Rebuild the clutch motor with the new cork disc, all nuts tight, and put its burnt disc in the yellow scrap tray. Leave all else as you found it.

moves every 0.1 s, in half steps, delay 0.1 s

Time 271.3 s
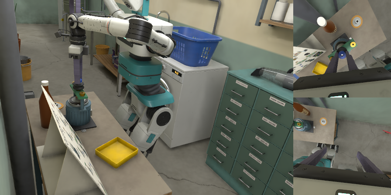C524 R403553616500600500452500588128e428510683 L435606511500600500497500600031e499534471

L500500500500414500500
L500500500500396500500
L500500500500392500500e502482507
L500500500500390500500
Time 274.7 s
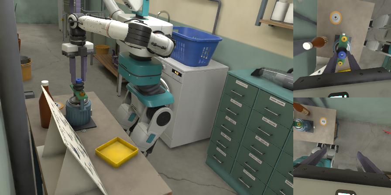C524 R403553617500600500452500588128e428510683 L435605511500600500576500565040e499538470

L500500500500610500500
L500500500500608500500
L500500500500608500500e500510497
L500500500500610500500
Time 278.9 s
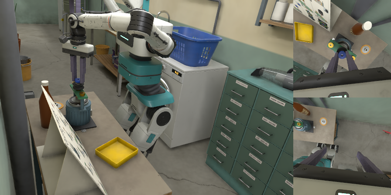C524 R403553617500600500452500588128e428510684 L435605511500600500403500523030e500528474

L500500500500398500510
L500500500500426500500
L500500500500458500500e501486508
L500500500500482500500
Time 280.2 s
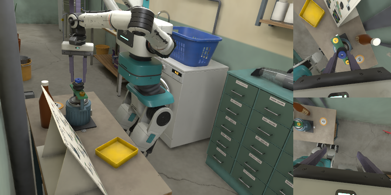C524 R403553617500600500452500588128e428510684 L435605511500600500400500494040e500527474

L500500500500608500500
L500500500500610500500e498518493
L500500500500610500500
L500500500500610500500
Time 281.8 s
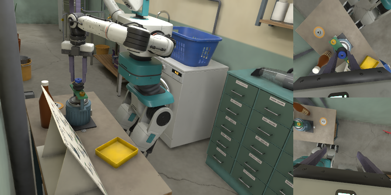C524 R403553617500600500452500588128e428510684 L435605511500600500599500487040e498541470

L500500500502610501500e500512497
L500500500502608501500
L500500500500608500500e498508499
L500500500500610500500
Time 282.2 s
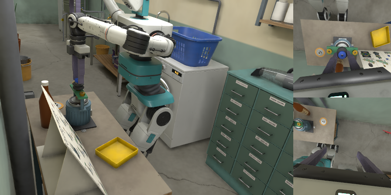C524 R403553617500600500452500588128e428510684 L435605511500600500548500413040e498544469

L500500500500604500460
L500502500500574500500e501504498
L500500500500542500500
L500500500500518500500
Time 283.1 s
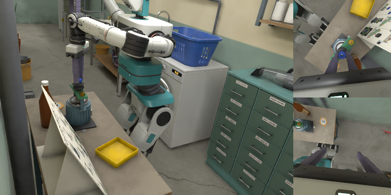C524 R403553617500600500452500588128e428510684 L435605511500600500481500402030e497545469

L500500500500418500500
L500500500500400500500e504488501
L500500500500394500500
L500500500500390500500
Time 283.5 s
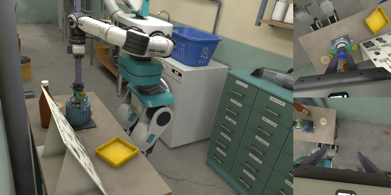C524 R403553617500600500452500588128e428510684 L435605511500600500540500408030e498544469

L500500500500390500500e500488503
L500500500500390500500
L500500500500390500500e502484504
L500500500498392499500
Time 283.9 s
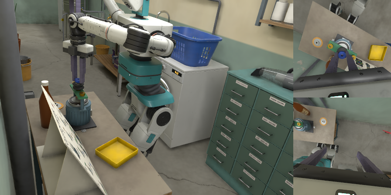C524 R403553617500600500452500588128e428510684 L435605511500600501595500468030e498542469

L500500500498392499500
L500500500500390500500e503486502
L500500500500390500500
L500500500498390499500
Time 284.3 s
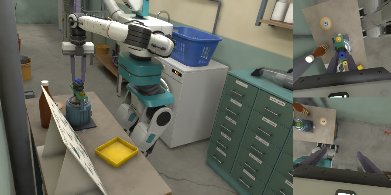C524 R403553617500600500452500588128e428510683 L435605511499600500587500549030e499539470

L500500500500390500500e501482506
L500500500500392500500
L500500500501392498500
L500500500501390498500e501484506
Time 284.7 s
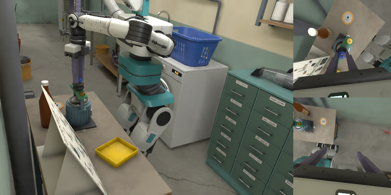C524 R403553617500600500452500588128e428510684 L435605511500600500523500597030e499536471

L500500500500390500500
L500500500500390500500
L500500500501390498500e501482508
L500500500500390500500
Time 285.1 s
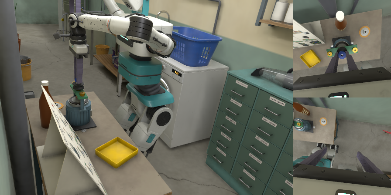C524 R403553617500600500452500588128e428510684 L435605511500600500435500576030e500531473

L500500500500392500500
L500500500500392500500e501480508
L500500500500390500500
L500500500500390500500e503478510
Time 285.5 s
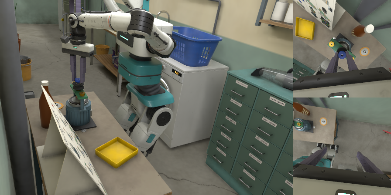C524 R404553617500600500452500588128e428510683 L435605511500600500401500513030e500528474

L500500500500396500510
L500500500500426500500
L500500500500458500500
L500500500500482500500
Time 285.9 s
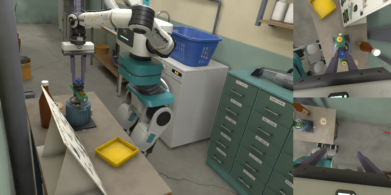C524 R403553617500600500452500588128e428510684 L435605511500600500415500448040e500524476

hold
hold
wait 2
L500500500500542500500e500502500
L500500500500584500500
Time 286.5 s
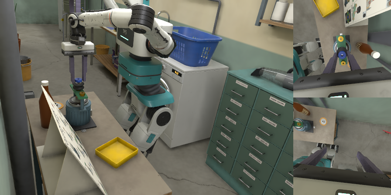C524 R403553617500600500452500588128e428510684 L435605511500600500409500457040e500524476

L500500500500602500500
L500500500500606500500e497520490
L500500500500608500500
L499500502500610500500
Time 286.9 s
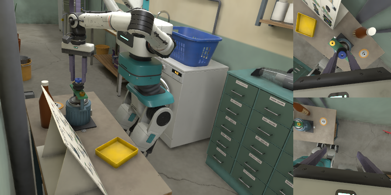C524 R403553617500600500452500588128e428510684 L435605511500600500406500535040e500529473

L500500500500610500500e498516493
L500500500501610498500
L500500500500608500500
L500502500500608500500e499514494
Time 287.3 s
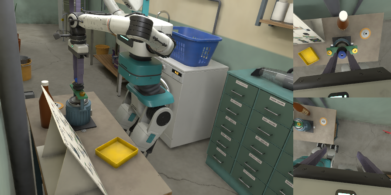C524 R403553617500600500452500588128e428510684 L435605511500600500463500593040e499533472

L500500500500610500500
L500500500500610500500
L500500500500610500500e498512496
L500500500500610500500
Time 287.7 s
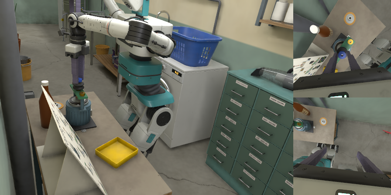C524 R403553617500600500452500588128e428510684 L435605511500600500535500594040e499536471

L500500500500608500500
L500502500500608500500e500510497
L500500500500610500500
L500500500500610500500
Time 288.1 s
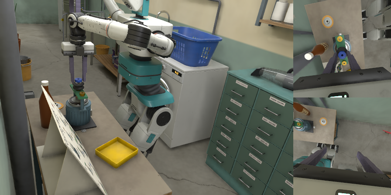C524 R403553617500600500452500588128e428510684 L435605511500600500596500528040e498539470

L500500500500610500500
L500500500500608500500e500508497
L500500500502608501500
L500500500502610501500
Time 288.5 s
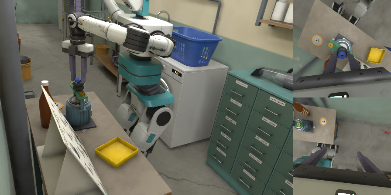C524 R403553617500600500452500588128e428510684 L435605511500600500585500448040e498542469

L500500500500610500500e498510499
L500500500499610502500
L500500500500610500500
L500500500500604500460e498508499
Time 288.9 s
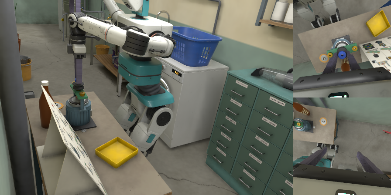C524 R403553617500600500452500588128e428510684 L435605511500600500528500404040e498544469

L500500500500574500500
L500500500500542500500
L500500500500518500500
hold
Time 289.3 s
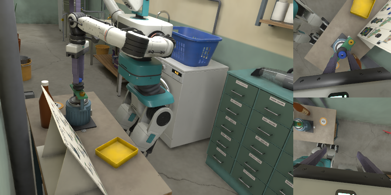C524 R403553617500600500452500588128e428510684 L435605511500600500480500402031e497546469

hold
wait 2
L500500500500472500500
L500500500500442500500
L500500500500420500500e502490501
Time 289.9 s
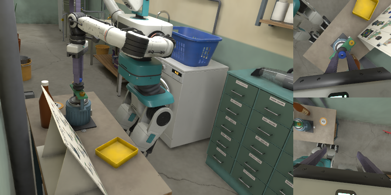C524 R403553617500600500452500588128e428510684 L435605511500600500494500400031e497546469

L500500500500404500500
L500500500500396500500e503484502
L500500500500394500500
L500500500500394500500
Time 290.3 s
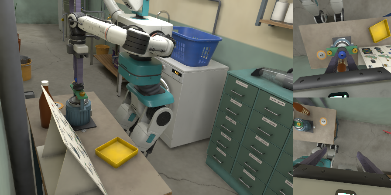C524 R403553617500600500452500588128e428510684 L435605511500600500570500428031e498543469

L500500500500394500500e504488501
L500500500500394500500
L500500500500394500500
L500500500500394500500e502486504
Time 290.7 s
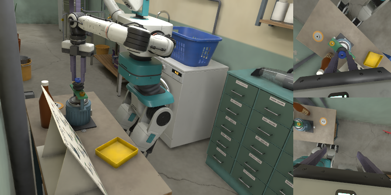C524 R403553617500600500452500588128e428510684 L435605511500600500600500491031e498541470

L500500500500394500500
L500500500500394500500
L500500500500394500500e498484506
L500500500500396500500
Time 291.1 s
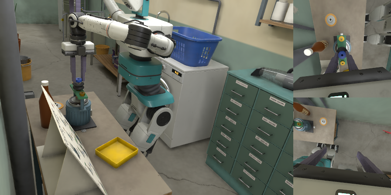C524 R403553616500600500452500588128e428510683 L435605511500600500568500573031e499537470

L500500500500396500500
L500500500500394500500e500482507
L500500500500394500500
L500500500500394500500
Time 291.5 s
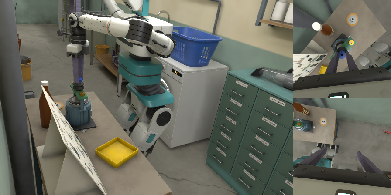C524 R403553617500600500452500588128e428510684 L435605511500600500505500600031e499535471

L500500500501394498500e500482507
L500498500501394498500
L500498500500394500500
L500498500500394500500e501482508
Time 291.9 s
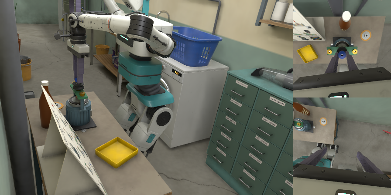C524 R403553617500600500452500588128e428510684 L435605511500600500431500573031e500531472

L500496500500394500500
L500496500500394500500e503478510
L500496500500394500500
L500494500500394500500
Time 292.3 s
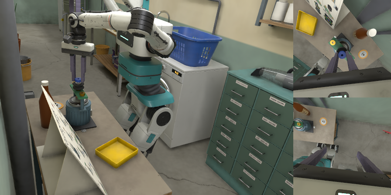C524 R403553617500600500452500588128e428510684 L435604511500600500400500490031e500526475

L500494500500402500500e502478511
L500494500500440500500
L500494500500480500500
hold
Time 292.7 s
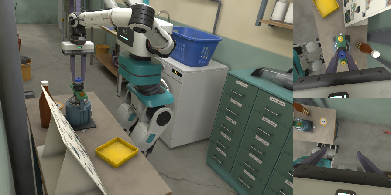C524 R403553617500600500452500588128e428510684 L435604511500600500416500446031e501523476

L500494500500500500500
L500500500
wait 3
L500500500500500500510
hold
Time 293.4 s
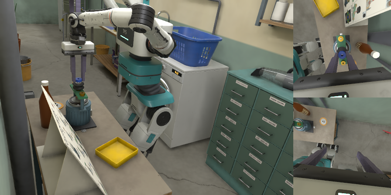C524 R403553617500600500452500588128e428510684 L435604511500600500416500446031e501524476

hold
hold
L502500501500502500500
L502498501500534500500
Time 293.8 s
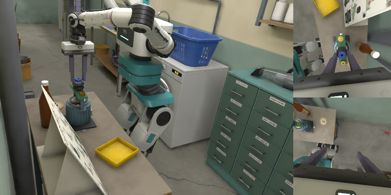C524 R403553617500600500452500588128e428510684 L435604511500600500416500446041e501524476

L500496500500574500500
L501498498501596498500e499518492
L501500498501606498500
L500502500500610500500
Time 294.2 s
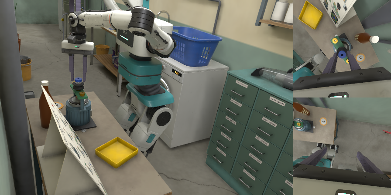C524 R403553617500600500452500588128e428510684 L435604511500600500401500511041e500528474

L500502500500610500500e498516493
L500500500500608500500
L500500500500608500500
L500500500500610500500e498516493
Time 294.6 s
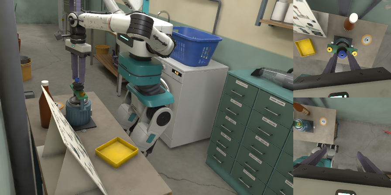C524 R403553617500600500452500588128e428510684 L435604511500600500441500581041e500532472

L500500500500610500500
L500500500500610500500
L500502500500610500500e498514496
L500502500500608500500
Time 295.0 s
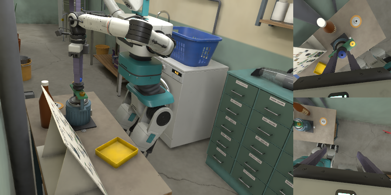C524 R403553617500600500452500588128e428510684 L435604511500600500521500598041e499535471

L502500501500608500500
L499500502500610500500e498512496
L500500500500610500500
L500500500500610500500
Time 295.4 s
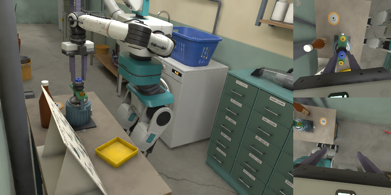C524 R403553617500600500452500588128e428510684 L435604511500600500586500550041e499539470

L500502500500610500500e500510497
L498502499500608500500
L500500500500608500500
L500500500500610500500e500512497
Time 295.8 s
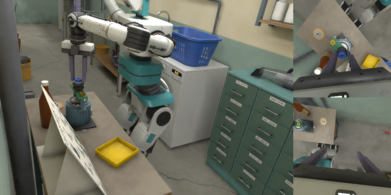C524 R403553617500600500452500588128e428510684 L435604511500600500595500470041e498542470

L500500500502610501500
L500500500502608501500e500510497
L500500500500608500500
L500500500500610500500
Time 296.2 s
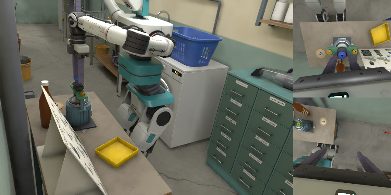C524 R403553617500600500452500588128e428509684 L435604511500600500542500409041e498544469

L500502500500608500460e497508500
L500500500500582500500
L500500500500548500500
L500500500500522500500
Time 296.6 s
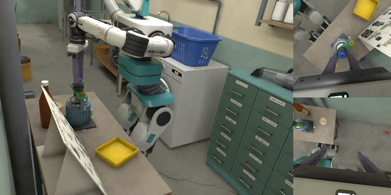C524 R403553617500600500452500588128e428510684 L435604511500600500482500402035e497546469

hold
hold
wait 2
L500500500500472500500
L500500500500442500500
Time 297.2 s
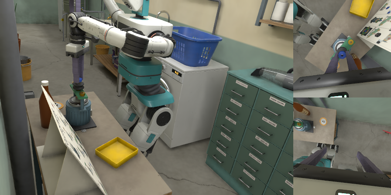C524 R403553617500600500452500588128e428510684 L435604511500600500482500402030e497546469

L500500500500420500500e502490501
L500500500500404500500
L500500500500396500500
L500500500500394500500e503486502
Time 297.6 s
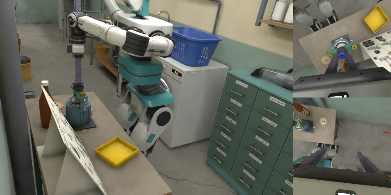C524 R403553617500600500452500588128e428510684 L435604511500600500545500411030e498544469

L500500500500394500500
L500500500500394500500
L500500500500394500500e503486502
L500500500500394500500
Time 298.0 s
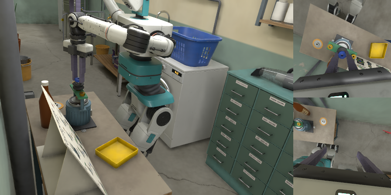C524 R403553617500600500452500588128e428510684 L435604511500600500596500471030e498541470

L500500500500394500500
L500500500498394499500e503484502
L500500500498394499500
L500500500500394500500
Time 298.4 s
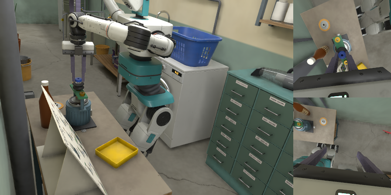C524 R403553617500600500452500588128e428510684 L435604511500600500592500540030e499539470

L500500500500394500500e502484504
L500500500498394499500
L502500501500396500500
L502500501500396500500e504484505
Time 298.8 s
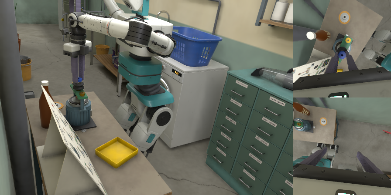C524 R403553617500600500452500588128e428510684 L435604511500600500534500594030e499536471

L502500501501394498500
L502500501501394498500
L502498501500394500500e501480508
L502498501501394498500
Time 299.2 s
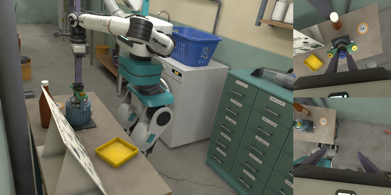C524 R403553617500600500452500588128e428510684 L435604511500600500456500590030e500533472

L502498501501394498500
L502496501500394500500e501480508
L502496501500394500500
L502496501500394500500e503478510
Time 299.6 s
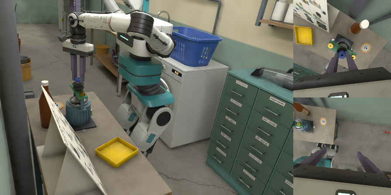C524 R403553616500600500452500588128e428510684 L435604511500600500402500521030e500528474

L502494501501394498500
L502494501500402500500
L500494500500440500500e501484508
hold
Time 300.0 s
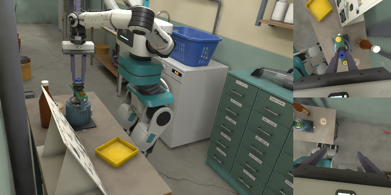C524 R403553616500600500452500588128e428510684 L435604511500600500414500450030e501524476

L500496500500496500500
hold
hold
L500500500
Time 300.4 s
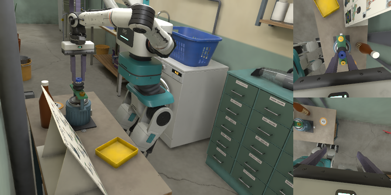C524 R403553617500600500452500588128e428510684 L435604511500600500416500446030e501524476

hold
hold
hold
L500500500500500500510
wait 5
